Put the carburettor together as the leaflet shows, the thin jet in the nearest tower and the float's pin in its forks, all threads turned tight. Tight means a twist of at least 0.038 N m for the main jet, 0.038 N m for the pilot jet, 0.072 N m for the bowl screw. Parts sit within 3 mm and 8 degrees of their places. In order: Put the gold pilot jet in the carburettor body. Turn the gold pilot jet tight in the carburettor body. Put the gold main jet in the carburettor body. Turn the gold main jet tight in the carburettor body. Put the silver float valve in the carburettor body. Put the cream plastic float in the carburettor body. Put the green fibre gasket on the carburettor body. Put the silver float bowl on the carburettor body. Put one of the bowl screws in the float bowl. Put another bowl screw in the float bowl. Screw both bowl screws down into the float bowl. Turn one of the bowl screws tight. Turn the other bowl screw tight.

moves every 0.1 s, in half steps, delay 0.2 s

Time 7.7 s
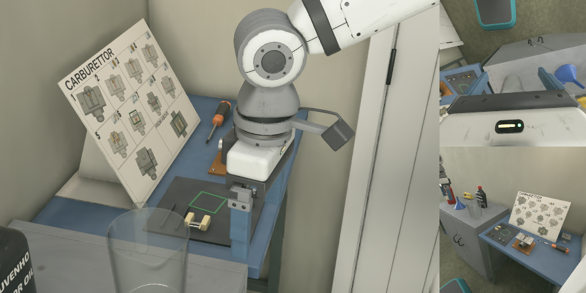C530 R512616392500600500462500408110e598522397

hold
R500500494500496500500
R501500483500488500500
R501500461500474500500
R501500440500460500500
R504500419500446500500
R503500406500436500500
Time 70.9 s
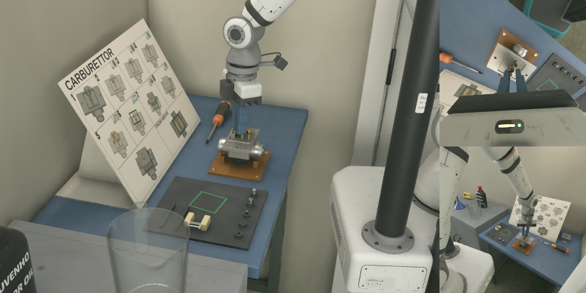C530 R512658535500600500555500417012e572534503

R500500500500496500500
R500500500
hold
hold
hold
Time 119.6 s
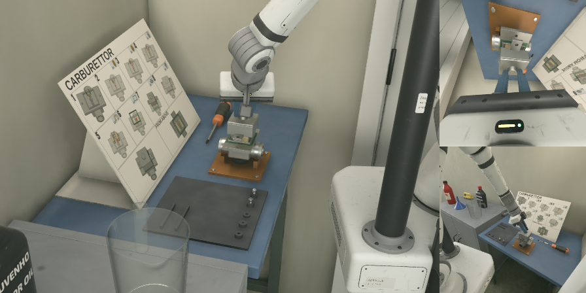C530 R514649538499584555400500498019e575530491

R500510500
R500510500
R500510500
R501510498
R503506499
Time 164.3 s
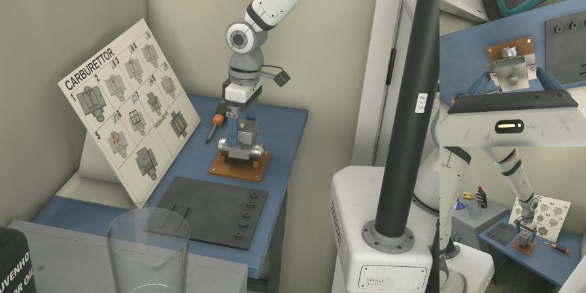C530 R514661537500600500469500405099e571535505

R500500500500482500486
hold
R500500500500502500500
R500500500500516500500
R500500500500534500500
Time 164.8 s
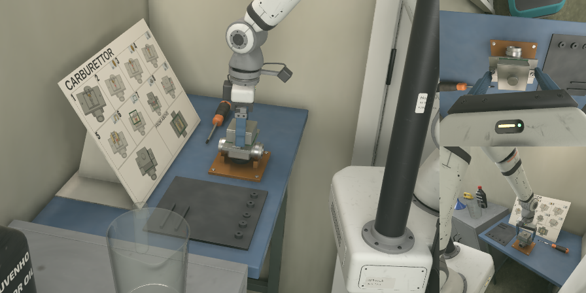C530 R513661536500600500490500401094e570535505

R502500501500544500500
R503500499500546500500
R502500501500532500500
R500500500500514500510
R500500500500504500505
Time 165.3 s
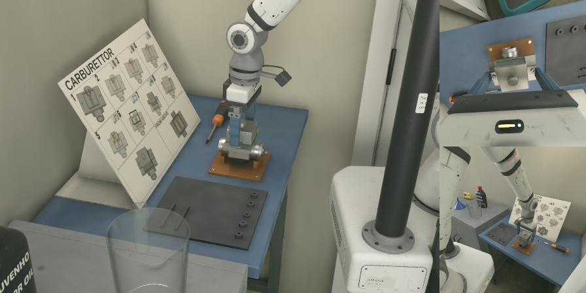C530 R514661536500600500461500408095e571535505

R500500500500498500500
R500498500500468500500
R500498500500442500500
R500500500500454500500
R500500500500482500500
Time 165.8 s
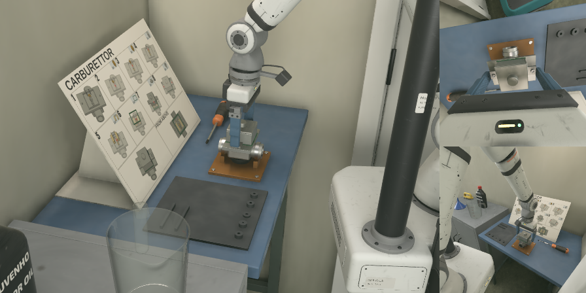C530 R514661536499600500486500401100e571535505

hold
R500500500500500500500
R500500500
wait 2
R500486500
R500472500
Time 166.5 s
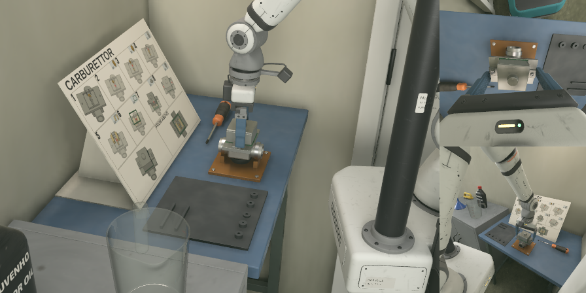C530 R514661537499600500490500401100e571535505

R501456498
R500452496500500500460
R499464493500498500460
R499484491500498500460
R500494489500498500460
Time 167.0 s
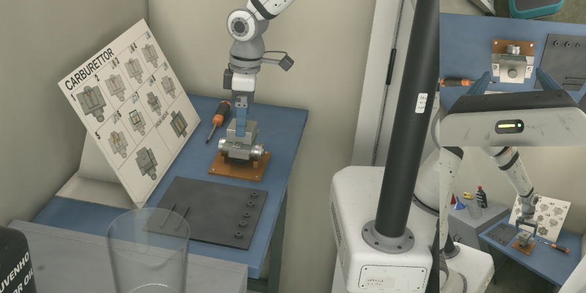C530 R513652536499600500490500401097e576532502

R500498489500498500460
R498498488500498500460
R498500488500500500460
R498500488500500500460
R498500488500498500460
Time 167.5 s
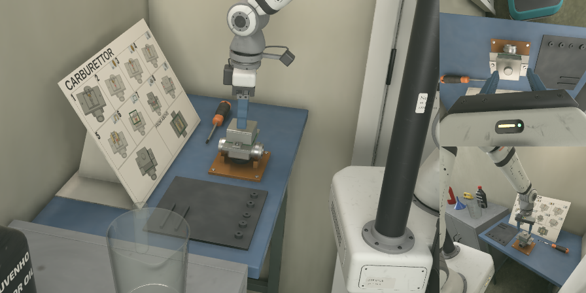C530 R513651533499600500492500400052e577531500

R498500488500498500461
R498500488
R498500488498498499500
R498500488
R498500488500498500500
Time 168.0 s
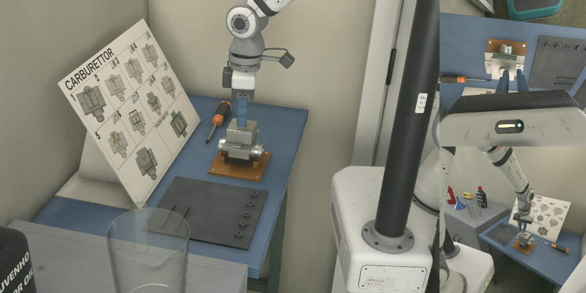C530 R513651530499600500493500400007e577531499

R498502488
R500504489
R499504491500498500500
R499506491
R499508491
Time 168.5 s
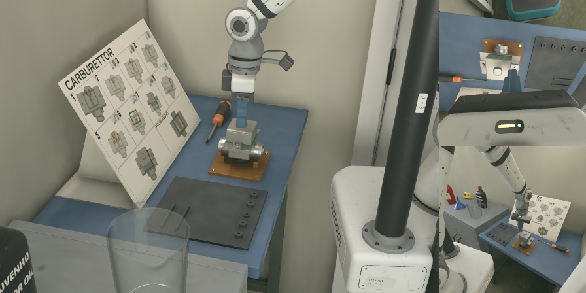C530 R512652527500600500494500400000e577531498

R498520488
R498530488500498500500
R499534491
R499530497
R500522500
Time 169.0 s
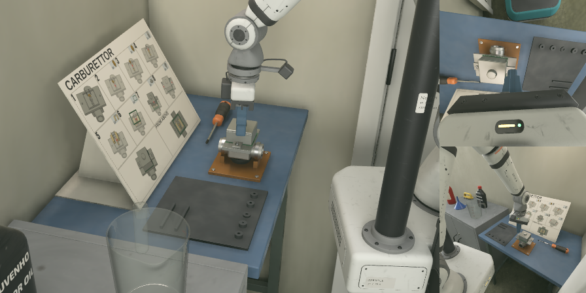C530 R512657524500600500496500400000e573532498

R500516500
R500516500
R500520500
hold
hold
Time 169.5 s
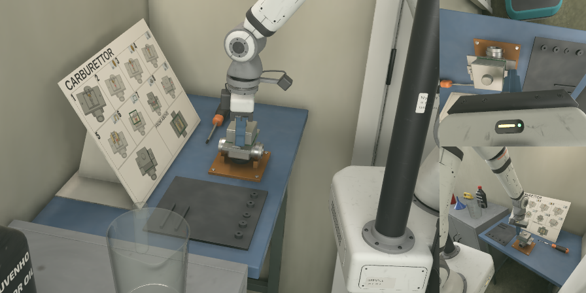C530 R512661524499600501496500400000e571533499

R498524499498542499500
R494528498498586499500
R493528497496610498500
R492528499496618498500
R493528501496622498500
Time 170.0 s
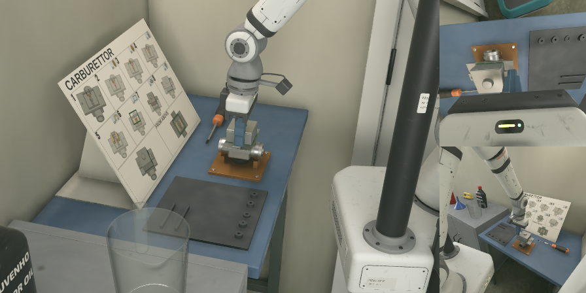C530 R511661524498600501458500409000e570534499

R492528503496622498500
R493528506496622498500
R495528507498622499500
R497528507498616499500
R497528507497604501500
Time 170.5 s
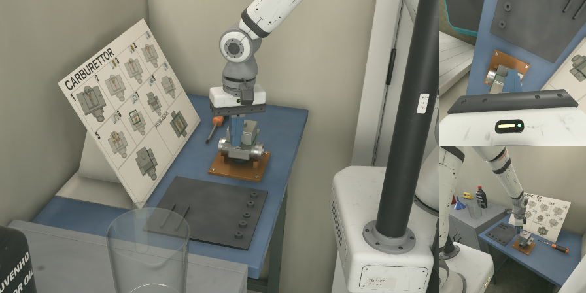C530 R509661524500600501400500496000e569535499

R498528506497566501500
R498526504
R499516502
R499506502
R499498502
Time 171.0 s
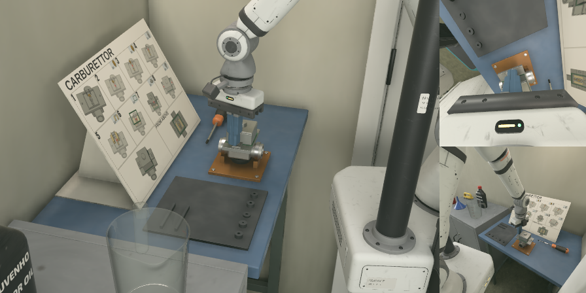C530 R509661525500600501415500553000e568535500

R499490502
R499478502
R499466502500498500500
R502456505500480500500
R504452510500460500500
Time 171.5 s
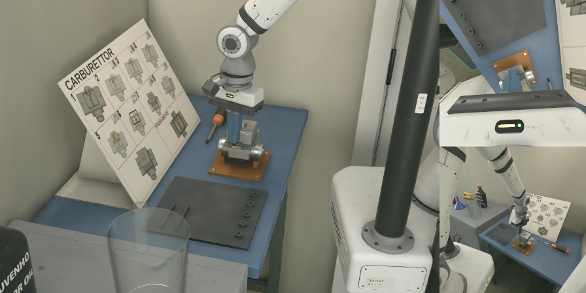C530 R509657526500600500415500553000e571533499

R503466512500456500500
R502484510500464500500
R500498504500480500500
hold
hold
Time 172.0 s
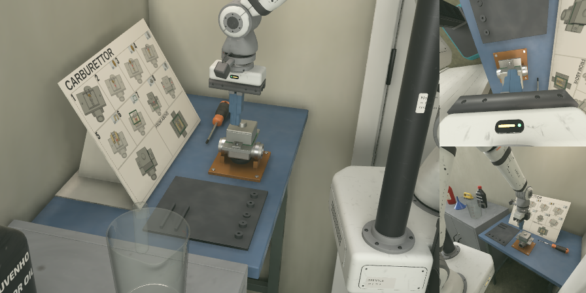C530 R509649528500600500403500525000e576531498

hold
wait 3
R501500507500486500500
R503500512500470500500
R505500524500444500500
R508502534501418498500
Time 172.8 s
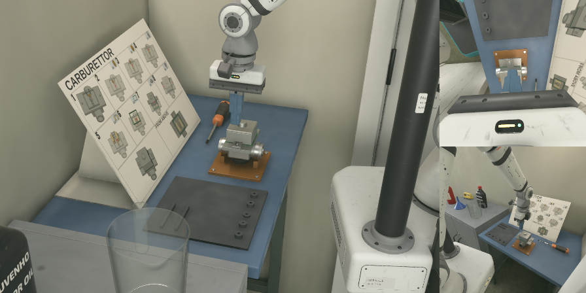C530 R510650529500600500401500515000e576531499

R511502541501400498500
R512502544500392500500
R514502545500390500500
R512504544502390501500
R511506541502394501500
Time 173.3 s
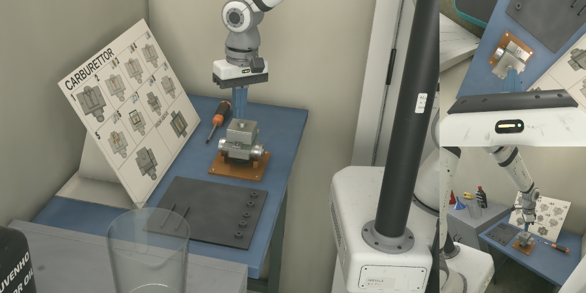C530 R512650539500600500419500441000e575532503

R510512537500402500500
R509526530501426498500
R505538519501452498500
R502538510502476501500
R501532503
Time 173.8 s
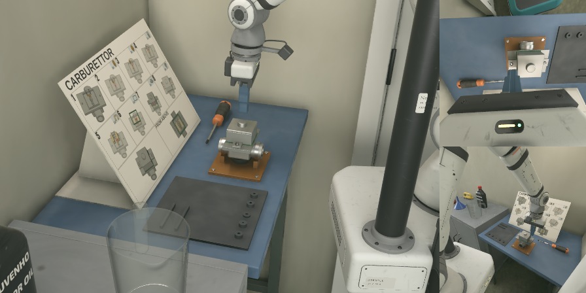C530 R515654548500600500489500401000e573535509

R500524500
R500518500500500500500
R500516500
R501520498
hold
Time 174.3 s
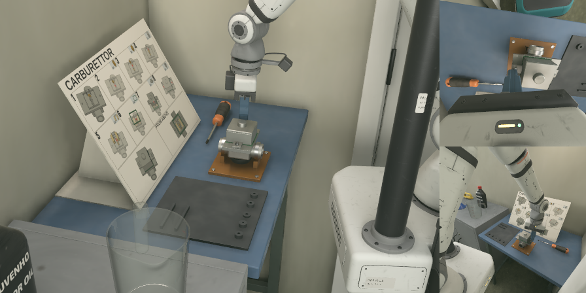C530 R515661549499600500496500400000e570537511

hold
R504526502498542499500
R506530502498586499500
R508530501498610499500
R509530499498618499500
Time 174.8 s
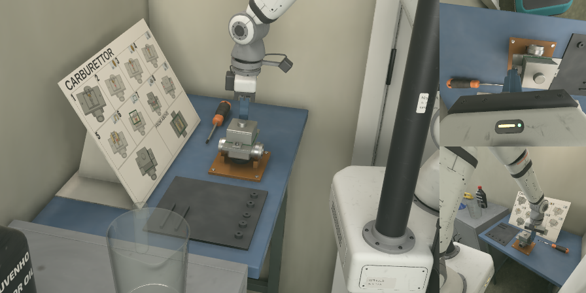C530 R515661549499600500476500403000e570537511

R508530497498624499500
R509530495499624497500
R506530492499624497500
R504530491500622500500
R502530490500618500500
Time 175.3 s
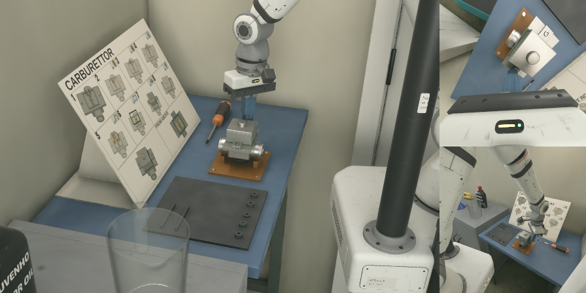C530 R518661549500600500403500474000e571536511

R499530491498604499500
R499530493498566499500
R497528497
R496516498
R496504498
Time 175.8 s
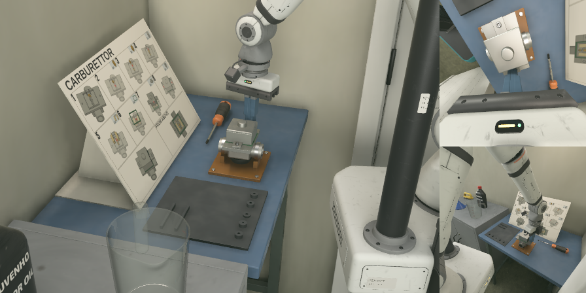C530 R519661548499600501415498552000e572535510

R496498498499502497500
R496490498
R498478499
R500466500499498502500
R500456500499480502500
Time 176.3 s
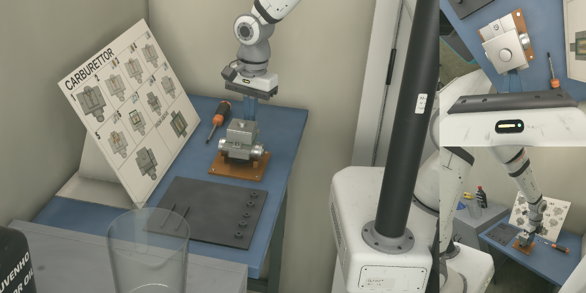C530 R518660548501600501415500553000e573535509

R501452498500460500500
R500466500501458498500
R500486500500466500500
R500498500500480500500
hold
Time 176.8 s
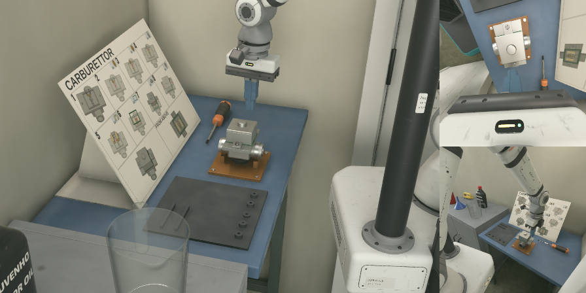C530 R518650548500600501404500528000e578532506

hold
hold
hold
R500500500
hold
hold
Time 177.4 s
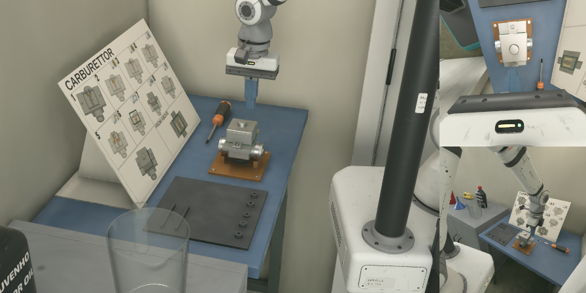C530 R518650547500600501403500525000e578532506

R500500500500486500500
R497500501500470500500
R495502502500446500500
R495504502500422500500
R495506502500404500500
R494508504500396500500
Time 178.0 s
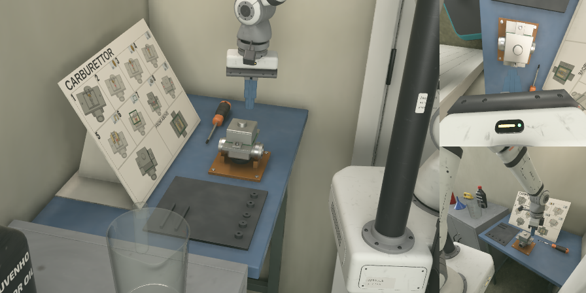C530 R517650548500600501401500488000e578532506

R492510503501394498500
R492510503501400498500
R495510502500416500500
R497510501500434500500
R497510501500448500500
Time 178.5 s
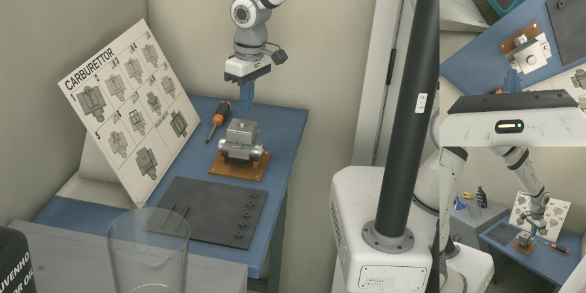C530 R516653549500600500453500412000e575534508

R496510500500454500500
R497514501500456500500
R497520501500460500500
R497526501500472500500
R500528500500484500500
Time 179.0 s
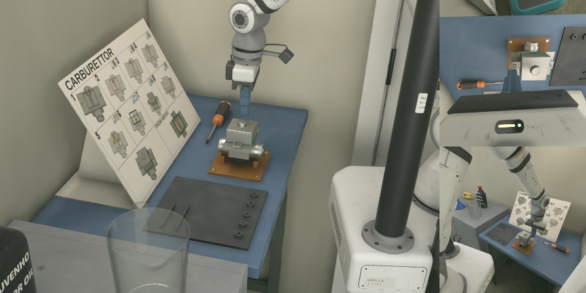C530 R515657549500600500491500400000e573535509

R500522500
R500516500
R500516500
R500520500
R500522500500500500500
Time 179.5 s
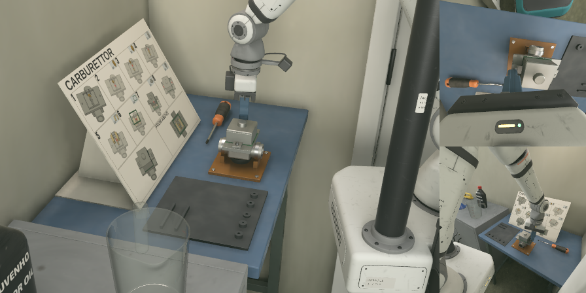C530 R515661549499600500496500400000e570537511

hold
hold
R502524501500524500500
R504526502500552500500
R506528500498584499500
R508528501498608499500
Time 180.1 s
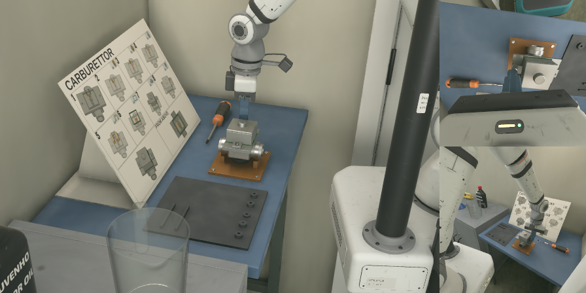C530 R515661549499600500479500402000e570537511

R512528498498620499500
R510528496499620497500
R509528495499598497500
R507528494499572497500
R505528493498540499500
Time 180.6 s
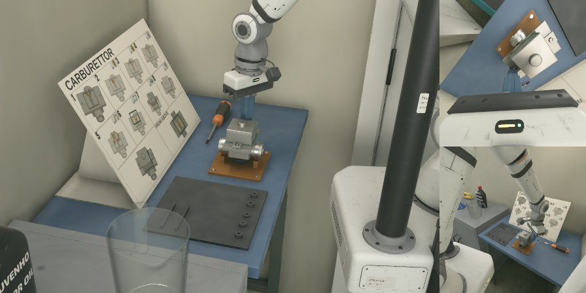C530 R517661550499600501410500455000e571536511

hold
R502516494
R502506494
R502498494
R502492494
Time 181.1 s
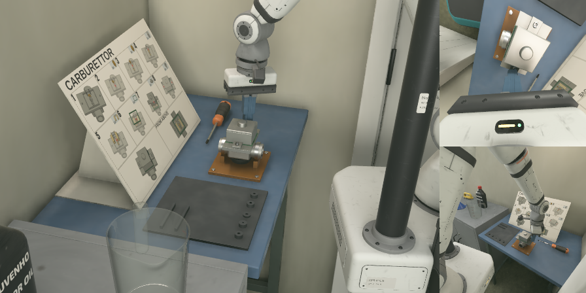C530 R517661550499600500403499478000e572536511

R501478498
R500466500500498500500
R500456500500480500500
R500452500500460500500
R500466500500458500500
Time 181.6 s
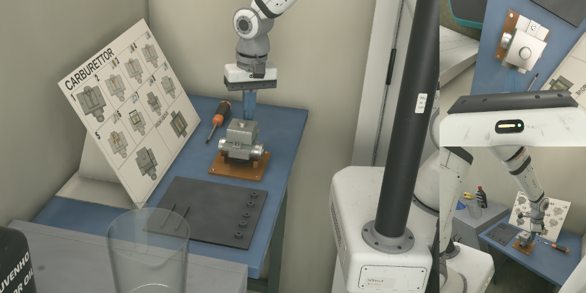C530 R517656549500600500403500476000e575534508

R500484500500466500500
R500498500501480498500
hold
hold
hold
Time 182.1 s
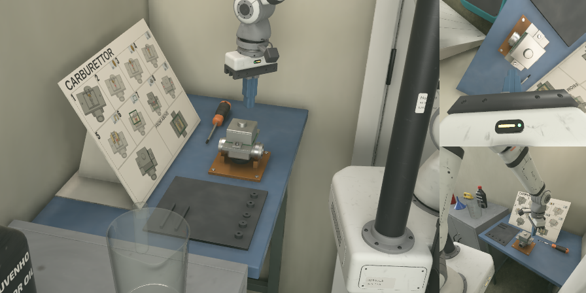C530 R517650549500600500414500449000e577532506

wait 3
R503490499500498500500
R503476497500492500540
R510458491500476500540
R518444484500454500540
R528438475500432500540
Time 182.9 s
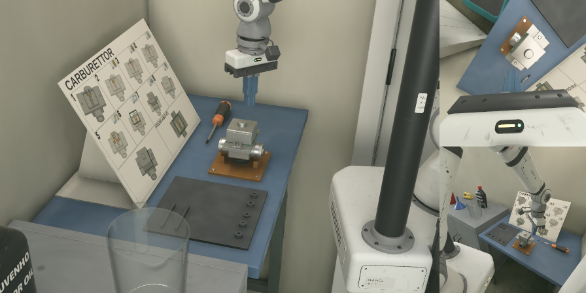C530 R518645548500600500418500443000e580531504

R533438468500420500540
R530444469500422500540
R526454474500432500540
R518468484500450500535
R513480490499470497500
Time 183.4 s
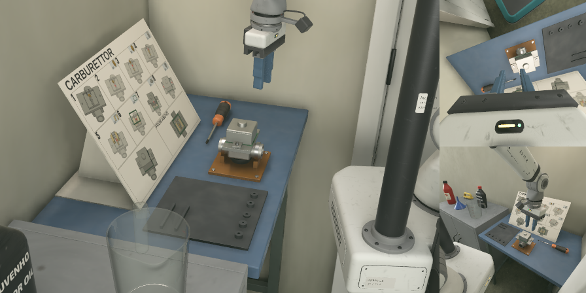C530 R526630541499600501470500405044e594525495

R506490496499486497500
hold
hold
hold
hold
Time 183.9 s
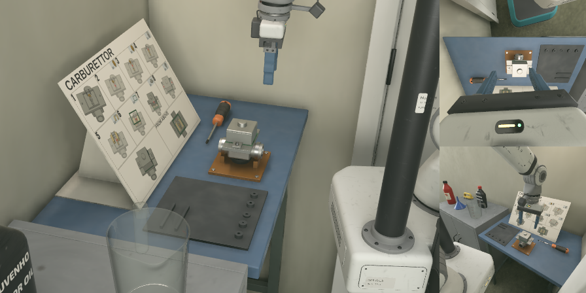C530 R527627540500600500484500401070e596524493

hold
hold
hold
hold
hold
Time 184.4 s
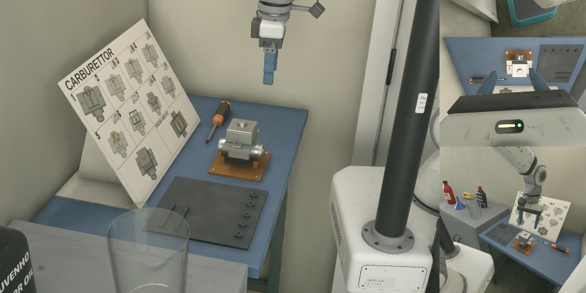C530 R527627540500600500483500401070e596524493

hold
hold
hold
hold
hold
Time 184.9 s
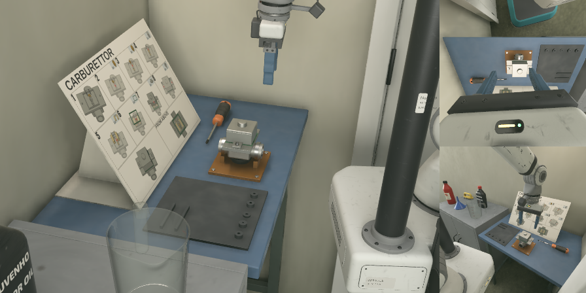C530 R527627540500600500483500401070e596524493

done
